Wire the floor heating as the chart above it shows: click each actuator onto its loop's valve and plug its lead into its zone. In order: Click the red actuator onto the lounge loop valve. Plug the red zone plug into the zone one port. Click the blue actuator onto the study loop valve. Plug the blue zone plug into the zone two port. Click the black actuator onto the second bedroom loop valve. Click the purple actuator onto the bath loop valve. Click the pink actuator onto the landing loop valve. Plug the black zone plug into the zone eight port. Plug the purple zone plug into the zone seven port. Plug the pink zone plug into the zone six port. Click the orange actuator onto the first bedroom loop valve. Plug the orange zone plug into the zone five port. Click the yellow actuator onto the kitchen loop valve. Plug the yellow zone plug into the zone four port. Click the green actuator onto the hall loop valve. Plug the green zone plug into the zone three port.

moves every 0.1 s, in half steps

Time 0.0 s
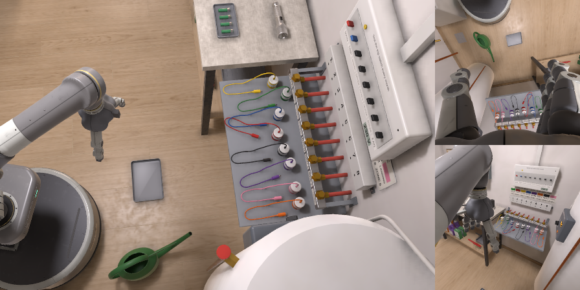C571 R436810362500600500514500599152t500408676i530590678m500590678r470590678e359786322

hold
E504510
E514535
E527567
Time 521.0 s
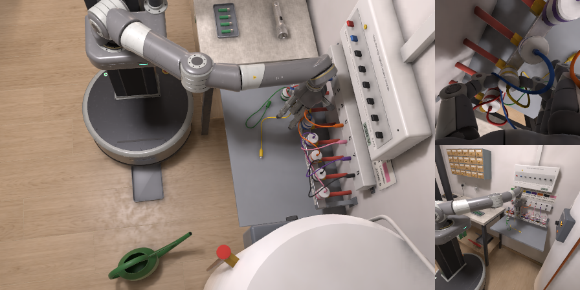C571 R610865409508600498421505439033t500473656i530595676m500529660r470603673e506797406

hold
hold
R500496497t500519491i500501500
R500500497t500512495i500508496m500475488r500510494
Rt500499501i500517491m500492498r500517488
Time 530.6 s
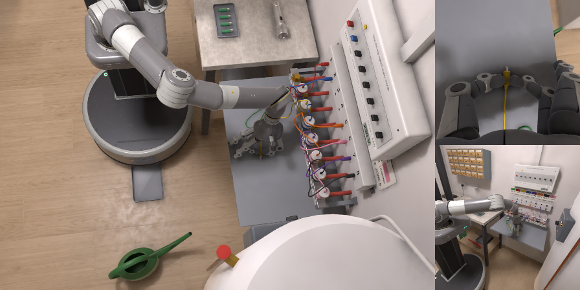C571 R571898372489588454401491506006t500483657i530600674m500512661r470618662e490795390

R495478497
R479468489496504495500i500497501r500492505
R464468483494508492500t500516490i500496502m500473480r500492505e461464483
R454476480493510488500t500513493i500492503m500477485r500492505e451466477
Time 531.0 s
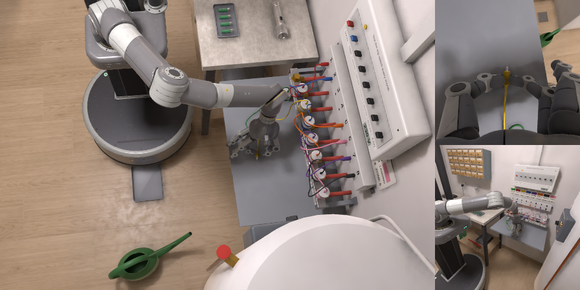C571 R565891369491587451401496510006t500483657i530595676m500512661r470608669e485789388

R448486482492510486500t500510495m500482489r500492505
R444496488490510485500i500498501r500492505
R444504491490512485500t500512493i500502499m500480487r500491504
R445510492491512482500t500514492i500503499m500477484r500493503e459478487
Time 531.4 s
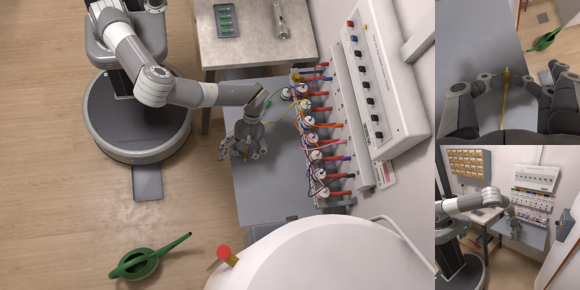C571 R553891366497584446402509519006t500482658i530591677m500512661r470597675e475781385

R448512495490512480500t500516490i500503499m500474481r500495502e460486485
R449514497488512479500t500517489m500472479
R453516499489512476500t500519487m500469476
R463516498491510479500
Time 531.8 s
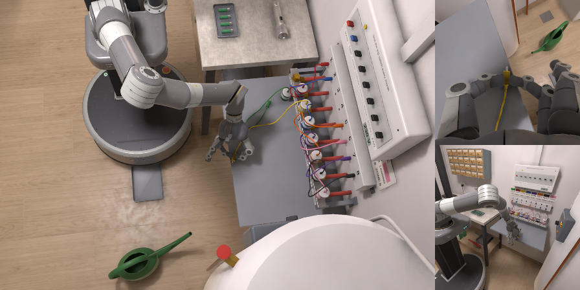C571 R543894365507578438408528526006t500482658i530594677m500512661r470594676e467777382

R474518500493506485500t500520487m500468476
R488520497494504492500
R500520497t500519488m500470478
R504512499t500516490i500497501m500474482r500496502
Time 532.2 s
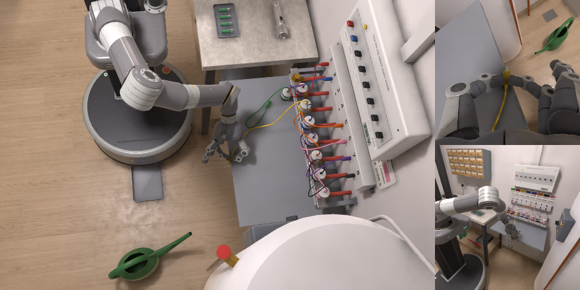C571 R541898365510576435410534527006t500482658i530594677m500512661r470594676e466779381

Rt500513493i500495502m500479487r500494502
R500506500i500497501m500479486r500497501
Rt500515491i500501500m500476483r500501500
Rt500517490i500503499m500473481r500504499
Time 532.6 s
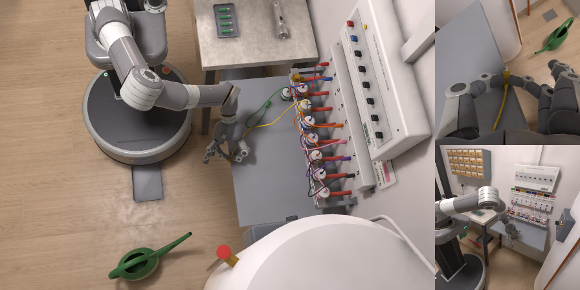C571 R541898365510576436410534527006t500482658i530592677m500512661r470592677e467779381

Rt500519488m500471478r500503499
Rt500521487m500468476
Rt500520487i500501499m500470477r500501499
R500508500496502501500t500510495m500484491
R500510497490504503500t500499500i500499500m500499500r500499500e529514508
R500512497484506505500t500498500i500500501m500501500r500499501e544518514
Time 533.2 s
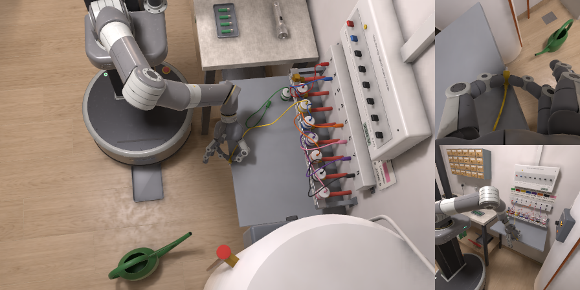C571 R541898364508573433410535527006t500482658i530593677m500511661r470593677e469780382

R500512497481508508500t500497500m500503500e555520521
R500510497481508508500
R499506498479508506500i500499500m500502500
R499506498484506505500
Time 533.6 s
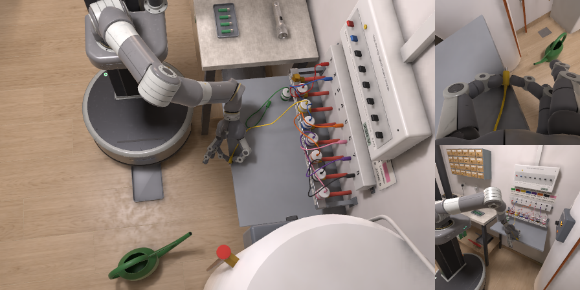C571 R541899364502563422410535526012t500479657i530593678m500514661r470593677e480783387

hold
hold
Rt500499501
R498504501
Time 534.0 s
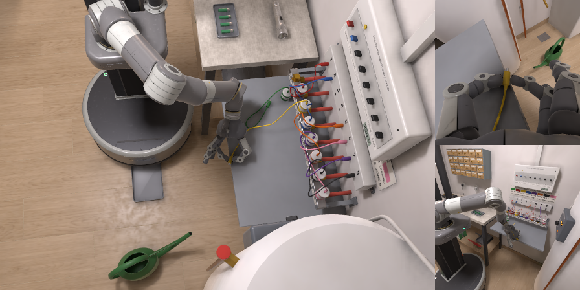C571 R541899364500560420410535526013t500479657i530593677m500515661r470593677e483784388

hold
hold
Rt500500502
hold
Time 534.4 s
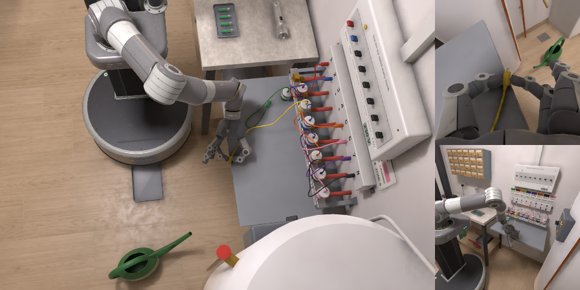C571 R541899364500560420410535526014t500478658i530593677m500515661r470593677e483784388

hold
hold
hold
Rt500501500i500532480m500494499r500532479
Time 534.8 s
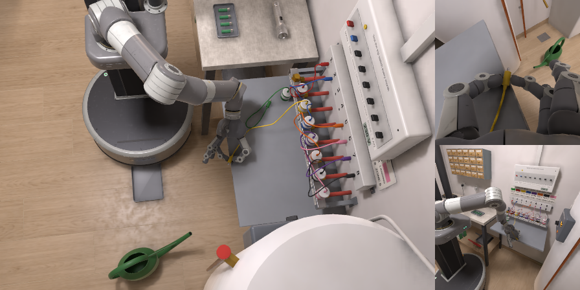C571 R541899364500560420410535526013t500479658i530593677m500515661r470593677e483784388

hold
Rt500502499m500498498r500525483
Rt500504498i500506495m500496496r500506496
Rt500506497i500497502m500493494r500492506
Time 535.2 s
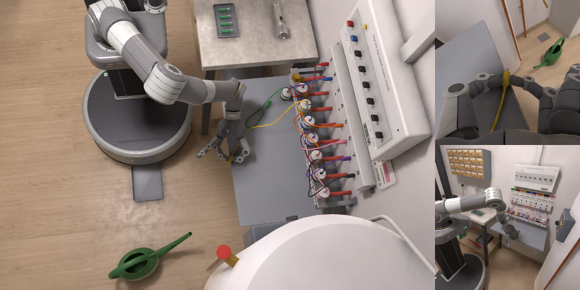C571 R541899364500560420410535526011t500479658i530622659m500513660r470624658e483784388

Rt500507497i500492506m500491495r500493506
Ri500492506r500492506
Rt500506498i500492506r500492506
R496498501i500492505r500492506
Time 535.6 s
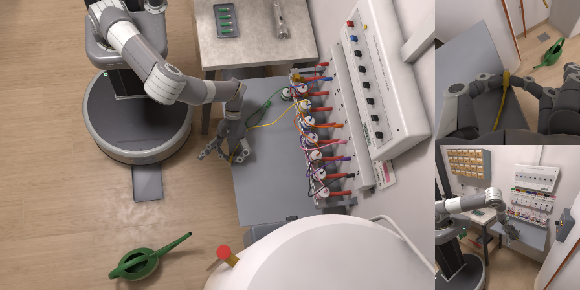C571 R541899363500560420410535526009t500480657i530614666m500512660r470614666e483784388

R492482503i500492505r500492505
R495462507502492506500i500492505m500492496r500492505
R509446511502474516500t500503499i500492505m500495498e466458496
R521440514504458525500i500492505m500494497r500494503e457458493
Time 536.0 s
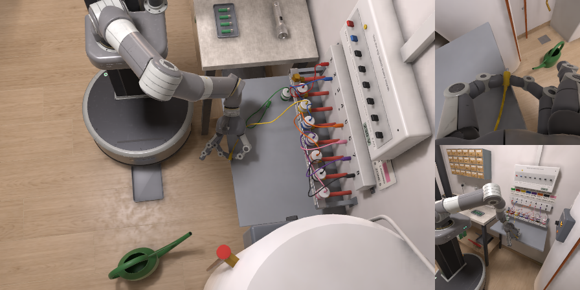C571 R541891365504561421406529518009t500480657i530604672m500513660r470604672e478777388

R530440515504450528500t500504499i500494503m500493497e453454496
R532438515501448530500t500505498m500492495r500496502e454454500
R534438517498446530500i500498501m500491495r500496502e457458503
R538438519495446529500i500497501m500490495r500496502e458460505
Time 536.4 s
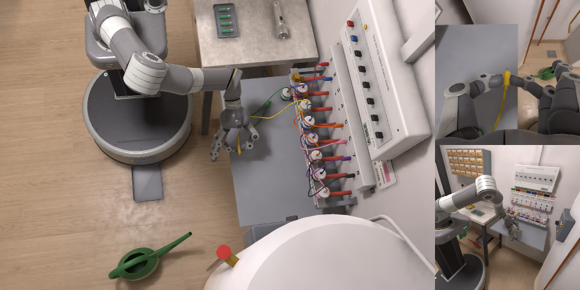C571 R549878369520565426402507480009t500481657i530598675m500513660r470599675e468767389

R540438519491446527500t500505498e465462507
R543438519487446526500r500498501e466464509
R545438521486446524500i500499500r500498500e469468509
R547440521486448521500e471470508
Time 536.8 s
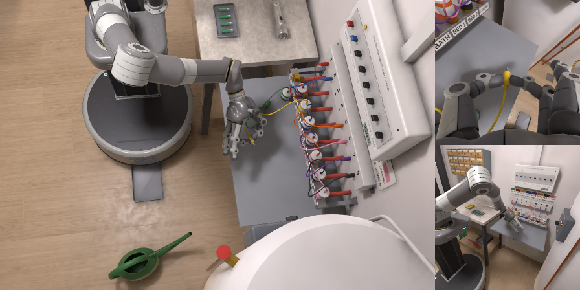C571 R559864374536564432420484442009t500481657i530595676m500513660r470596676e461759391

R550442522484450518500e472474507
R550444522484450515500e475480507
R550446522484454512500e477484506
R550448522483456511500e481486505
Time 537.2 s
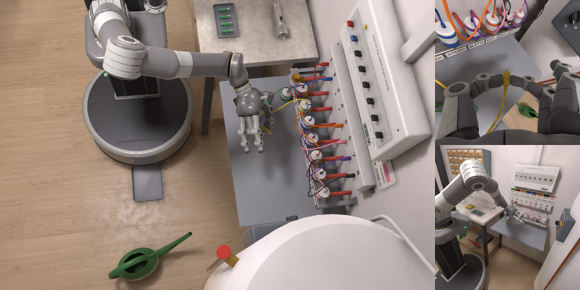C571 R570851379552562441449467421009t500481657i530594676m500513660r470595676e457754393

R552452520483458508500
R552456518484460505500
R552462518485464504500
R555466518485466504500e503506495
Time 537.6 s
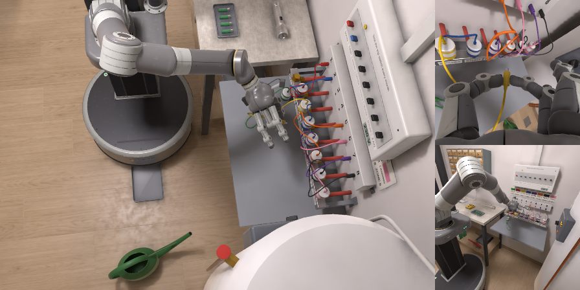C571 R582842383564559451477454414009t500481657i530594676m500513660r470595676e455752394

R558472518486470501500
R558478515490474500500
R557482514490476500500
R556488512490478500500e522520493
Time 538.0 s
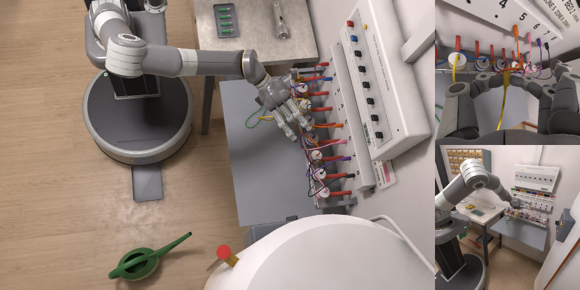C571 R596836387573555460496445416009t500481657i530594676m500513660r470595676e459754394

R556492512492482499500e527526492
R556494509493486498500t500506498m500490495r500500501
R554498511496488498500
R553500509496490498500m500491495
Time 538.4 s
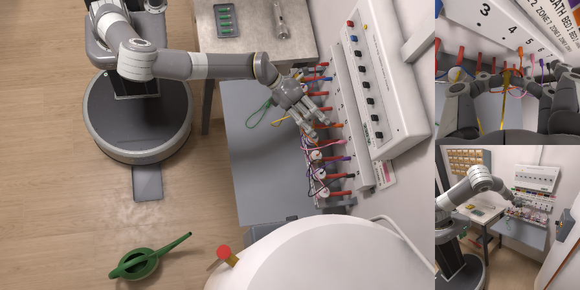C571 R608835390578553466506441420009t500481657i530594676m500513660r470595676e466759393

R552504508496492498500m500490495r500499500
R549506510497492500500e536526500
R543506507497494500500
R532504505
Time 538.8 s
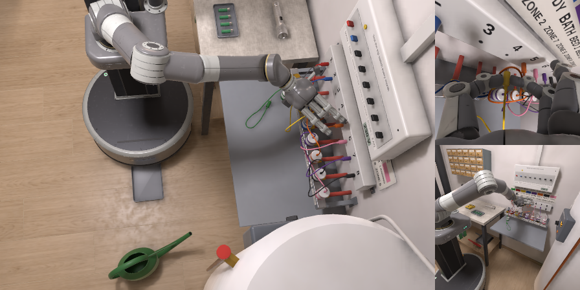C571 R620836391579552469510439422009t500481657i530594676m500513661r470594676e474764394

R515502503t500504499m500493497
R503500500t500503499i500502499m500494497r500503499
Ri500505498r500505498
Ri500506498r500506497
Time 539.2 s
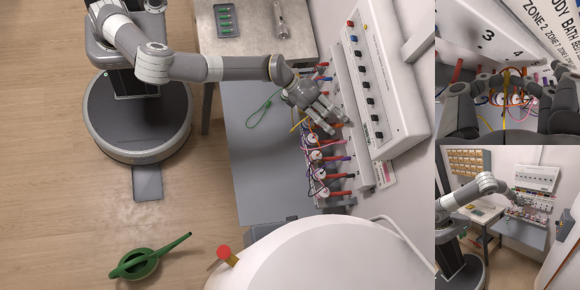C571 R622836392580552469510438422009t500481658i530595676m500513661r470596676e476765394

Ri500505498
hold
hold
R500500500500498500500i500501499r500502499
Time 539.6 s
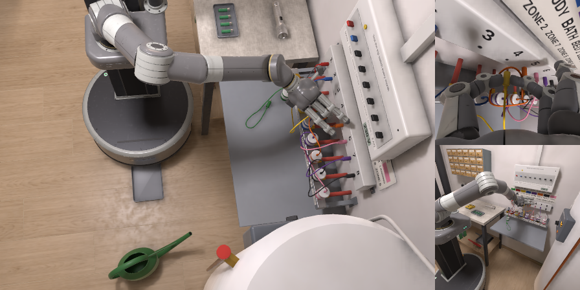C571 R622836392580552469510438422009t500481658i530601673m500513661r470601673e476765394

R506500501t500506498i500503498m500490495r500503498
R511500501498498501500t500509496i500501499m500485492r500502499
R514500504500498503500t500510495i500498501m500484490r500497501
R512498503501498502500i500495503m500483490r500495503
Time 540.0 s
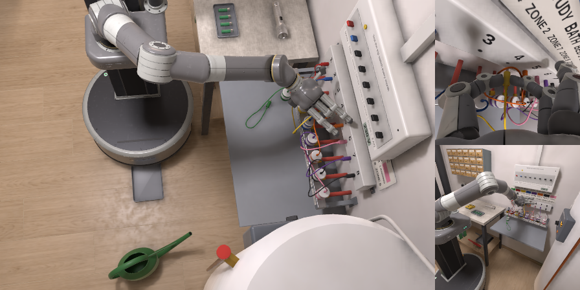C571 R624836392580553471512438422008t500482657i530601673m500513661r470601673e478765395

R507498502i500494503r500494503
Rr500495503
hold
Ri500498501
hold
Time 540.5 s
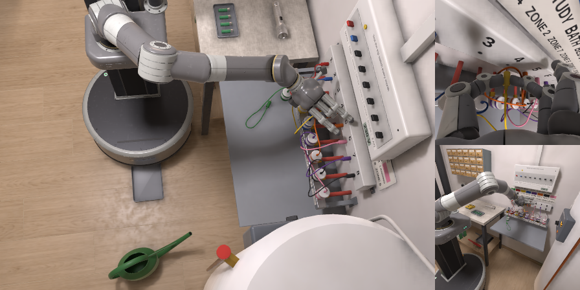C571 R625836392580553471512439422008t500482657i530596676m500513661r470595676e478765396

hold
R480498498500502503500
R459494494501504504500e472476499
R443490492502508506500t500510495m500482489r500499500e463468501
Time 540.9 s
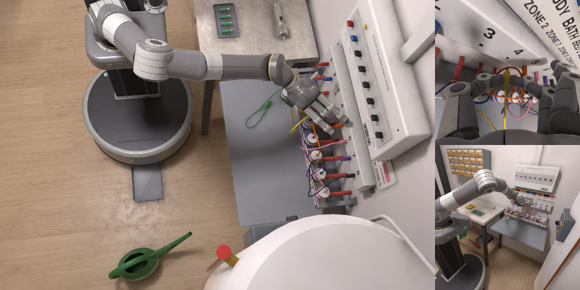C571 R619835391578555469512439421008t500482657i530595676m500513661r470595676e475762396

R436490490503510508500e459460507
R433492489505508509500t500512494m500479487e457456511
R433494489503508510500t500514492m500476484e458456515
R431494490503510510500t500516491m500474482e459456519
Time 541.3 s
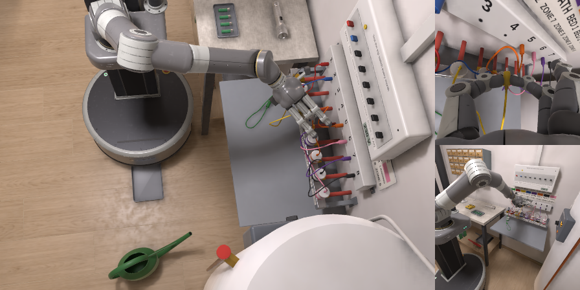C571 R604834389572560466510442419007t500482657i530595676m500513661r470594676e466753397

R433494492503510510500t500517490m500471480e460458521
R433494489503508510500t500519489m500469477
R434496488503508510500
R441496490503508510500
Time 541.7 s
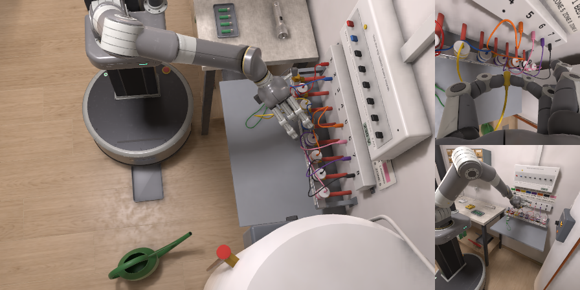C571 R589833387566565462508444417007t500483657i530595676m500513660r470594676e457744402

R454496493503506508500
R475498497502504506500
Rt500517490i500499500m500470479
Rt500515491i500498501m500473481r500499500
